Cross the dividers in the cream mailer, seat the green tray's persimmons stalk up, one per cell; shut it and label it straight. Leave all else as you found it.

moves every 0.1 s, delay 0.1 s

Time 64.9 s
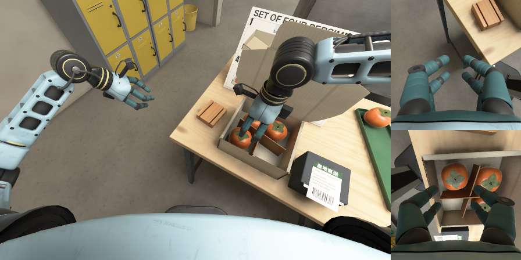C559 R551597312500600502558498582066t519459631i519541631m481541631r481459631e614520273 L460604347554579529546500411023t519520631i519481631m481480631r481520631e393583268

R566498476502520500500e548538437
R568503476503521500500e544556432
R568505475503521499500
R567505475503521499500
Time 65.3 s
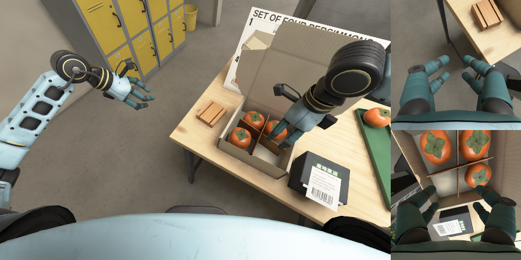C559 R569597306499600506573497568069t519457631i519542631m481543631r481457631e626530256 L460604347554579529546500411023t519520631i519481631m481480631r481520631e393583268

R567506475503521499500
R567506475503522499500
R568506475502522499500e482571442
R568506475502522498500e479546448
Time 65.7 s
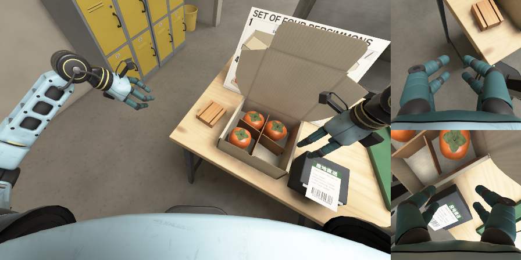C559 R594598298499599511588495547069t519457631i519543631m481543631r481457631e628566228 L460604347554579529546500411023t519520631i519481631m481480631r481520631e393583268

R570506479502523498500e481526458
R572506486502524498500e485516469
R572506497502524498500e492508485
R570506509503524499500e500499499
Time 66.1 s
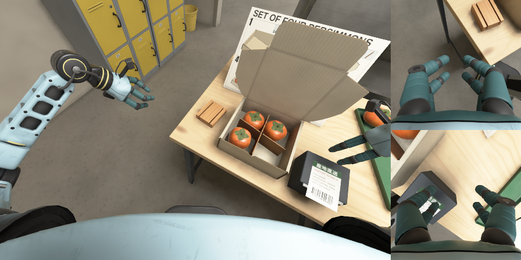C559 R614600294502599514596495526069t519457631i519543631m481543631r481457631e624573217 L460604347554579529546500411023t519520631i519481631m481480631r481520631e393583269

R566505522503524499500
R563504532504524499500
R559504540504523498500
R557504544504522498500
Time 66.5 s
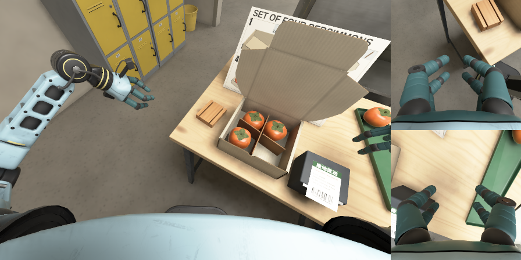C559 R635602301505599515600495500069t519457631i519543631m481543631r481457631e625572219 L460604347554579529546500411023t519520631i519481631m481480631r481520631e393583268

R555505546504521498500
R555504546504522498500
R555504546505522498500
R555503545505522498500
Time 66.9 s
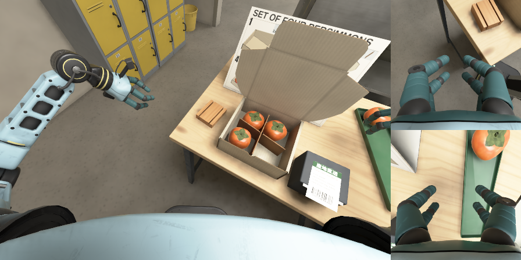C559 R653604317508598516597496476069t519457631i519543631m481543631r481457631e630560232 L460604347554579529546500411023t519520631i519481631m481480631r481520631e393583268

R553501541505521498500
R549499537505519498500
R539498531505515497500
R527498525504510497500
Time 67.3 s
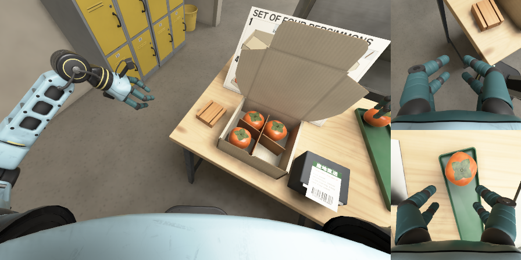C559 R669605330512598517589497454069t519457631i519543631m481543631r481457631e629540250 L460604347554579529546500411023t519520631i519481631m481480631r481520631e393583268

R515499516503506498500
hold
hold
hold
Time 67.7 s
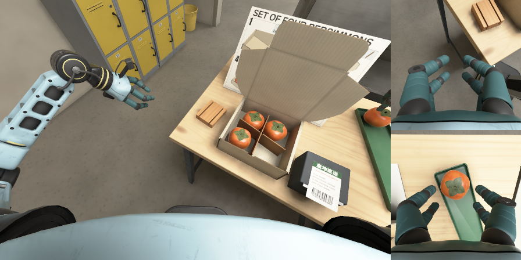C559 R675605335514597519586497448069t519457631i519543631m481543631r481457631e626537261 L460604347554579529546500411023t519520631i519481631m481480631r481520631e392583268

R500499499
R500499499500500499500
R500501499 L499502499
R499508499e500510501 L499509499e501509501
R499517499e500519501 L499518499e501518501
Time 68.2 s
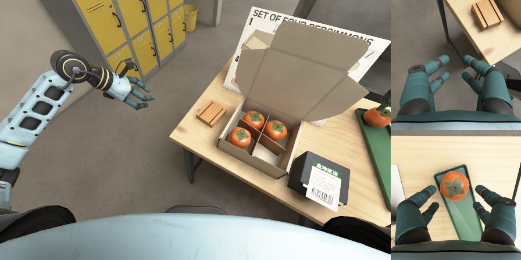C559 R675606335516597519585497448069t519457631i519543631m481543631r481457631e626537261 L460604347554579529546500411023t519520631i519481631m481480631r481520631e392583268

R499524499e500526500 L499525499e501526501
R499526499e500528501 L499526499e501528501
R499521499e500524500 L499522499e501524502
R499513498
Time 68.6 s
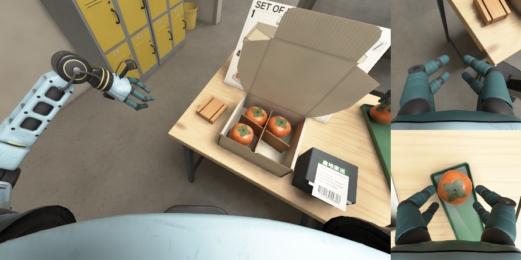C559 R675606335516597519585496448069t519457631i519543631m481543631r481457631e626537261 L459605347554579529546500411023t519520631i519481631m481480631r481520631e393582268

hold
hold
hold
R502502504
R505505508e491503521
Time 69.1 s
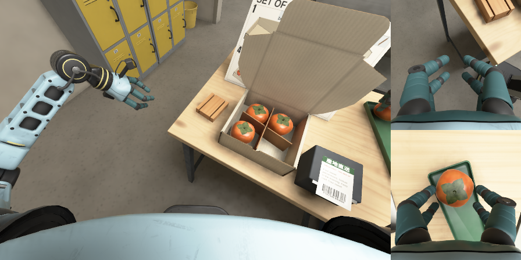C559 R675605335515597519585497448069t519457631i519543631m481543631r481457631e626538261 L460604347554579529546500411023t519520631i519481631m481480631r481520631e393583268

R505510509e489503526
R504513507e490505522
R502510504
hold
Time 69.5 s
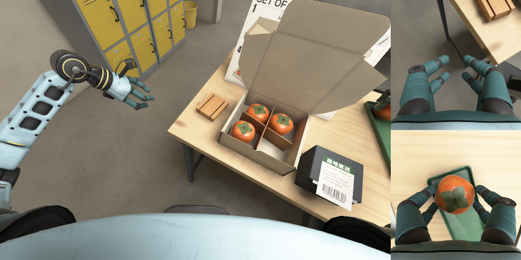C559 R677608338515597519585497448069t519457631i519543631m481543631r481457631e623539267 L460604347554579529546500411023t519520631i519481631m481480631r481520631e393583268

hold
Rt500506500i500494500m500493500 L500500499
Rt500512500i500488500m500487500
Rt500512500i500488500
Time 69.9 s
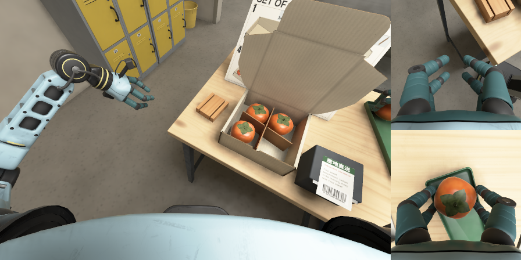C559 R677610338515597519585497448064t519460631i519540631m481540631r481457631e622539269 L460604347554579529546500411023t519520631i519481631m481480631r481520631e393583268

Rt500501500i500499500m500499500r500502500
Rt500504499i500495499m500495499r500507500
Rt500508499i500490499m500489499r500513500
R499498499i500488499m500488499r500513500
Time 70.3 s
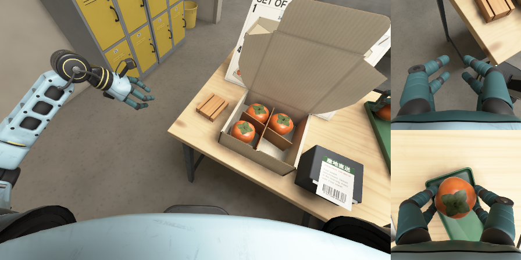C559 R677610338515597519585496448059t519462631i519537631m481538631r481459631e622539269 L460604347554579529546500411023t519520631i519481631m481480631r481520631e393583268

R499494499m500488499r500510500
R499489499
R499478499
R498466498m500490499r500509499
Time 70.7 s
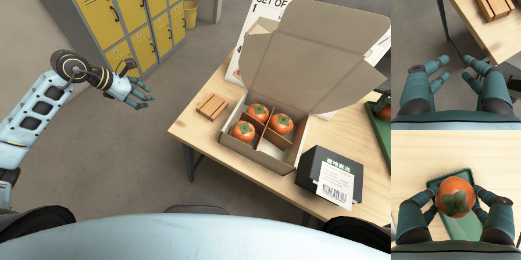C559 R677608338515597519585497448057t519463631i519536631m481535631r481462631e622538268 L460604347554579529546500411023t519520631i519481631m481480631r481520631e392583268

R495452496500498500500
R490443491499496500500
R477449480498490500500
R464462468497485500500
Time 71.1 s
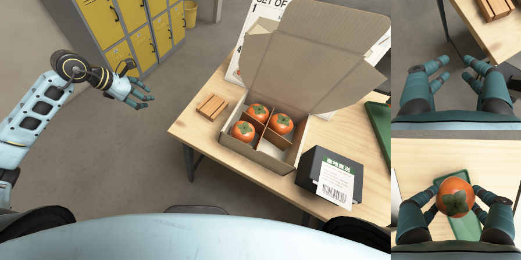C559 R676594337515597519587496450056t519463631i519535631m481535631r481462631e624531262 L460604347554579529546500411023t519520631i519481631m481480631r481520631e392583268

R454479461496480500500
R448492459496478501500e521553440
R444498463496477501500e513593461
R444499465496477500500e502602478 L499500500
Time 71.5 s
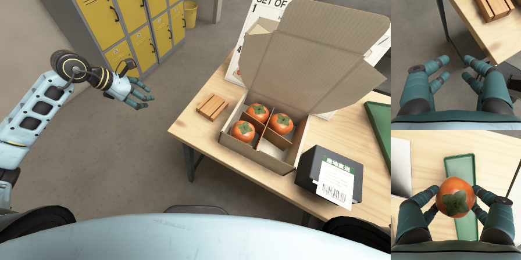C559 R665586326512598518594494467056t519463631i519535631m481535631r481462631e630535245 L460604347554579529546500411023t519520631i519481631m481480631r481520631e393583268

R445498463496478499500e492585485
R447498457495478499500e490555479
R447498453495478500500e491533473
R446498453495477500500e493518469
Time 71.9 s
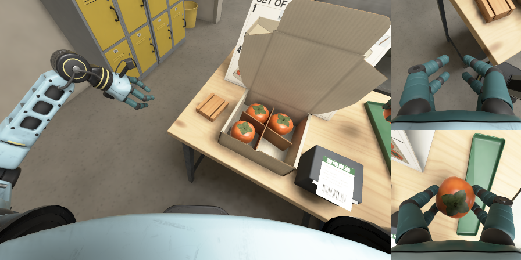C559 R646586315509598518599493492056t519463631i519535631m481535631r481462631e629566237 L459604347554579528546500411023t519520631i519481631m481480631r481520631e393583268

R445498456494476500500e495508469
R444499460494476500500e497498470
R442499467494476500500e500489475
R439499473494476501500e503481480
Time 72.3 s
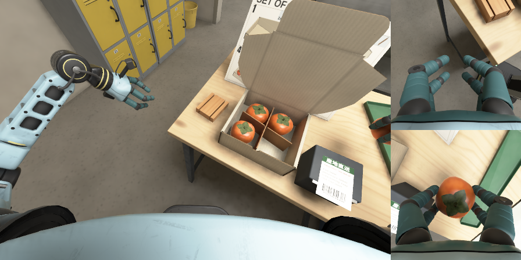C559 R627586300506599515597491522056t519463631i519535631m481535631r481462631e626570225 L460604347554579528546500411023t519520631i519481631m481480631r481520631e393583268

R437499481494475501500
R435499489494475501500
R433499497494475501500
R432499504495476501500
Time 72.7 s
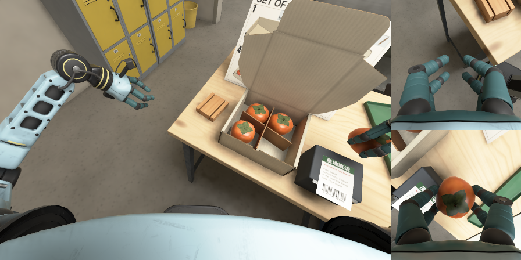C559 R607586295503599510588493548056t519463631i519535631m481535631r481462631e629564225 L460604347554579529546500411023t519520631i519481631m481480631r481520631e393583269

R430499507495476501500
R430499509495476501500
R430498509495476501500
R431499510495476501500
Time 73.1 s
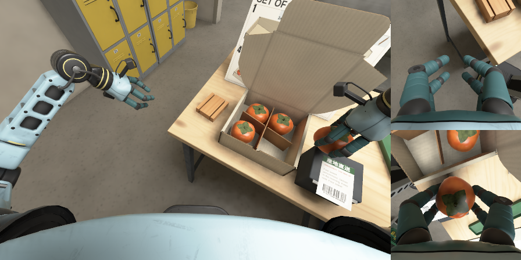C559 R587586297502600506574495567056t519463631i519535631m481535631r481462631e631552236 L460604347554579529546500411023t519520631i519481631m481480631r481520631e393583268

R439504508496479502500
R452514506497484502500
R469516503498489502500
R484512500
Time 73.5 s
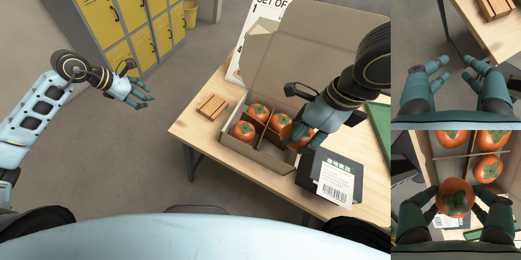C559 R567587300502600501556498583056t519463631i519535631m481535631r481462631e628532253 L460604347554579529546500411023t519520631i519481631m481480631r481520631e393583268

hold
hold
hold
R499499499
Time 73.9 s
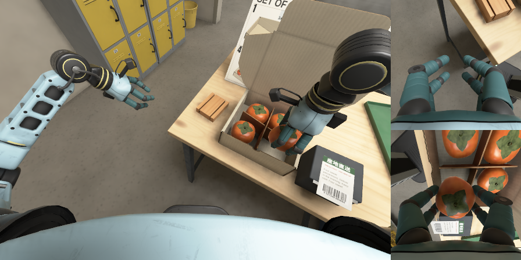C559 R563590300500600500551500586056t519463631i519535631m481535631r481462631e626529257 L460604347554579529546500411023t519520631i519481631m481480631r481520631e393583268

R499501499
R499510498
R500520498e501508504
R500526498
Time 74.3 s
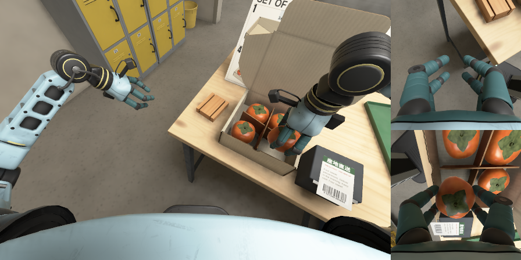C559 R563593300500600500551500586056t519463631i519535631m481535631r481462631e626530257 L460604347554579529546500411023t519520631i519481631m481480631r481520631e393583268

R500526499
R503518503
R506510508
R508503512
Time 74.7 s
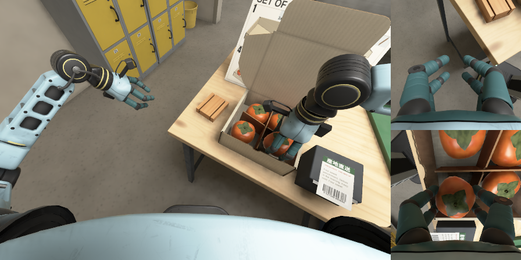C559 R563600301500600500551500586056t519463631i519535631m481535631r481462631e626532258 L460604347554579529546500411023t519520631i519481631m481480631r481520631e393583268

R509501513
R506500509
R502500502
R495499491
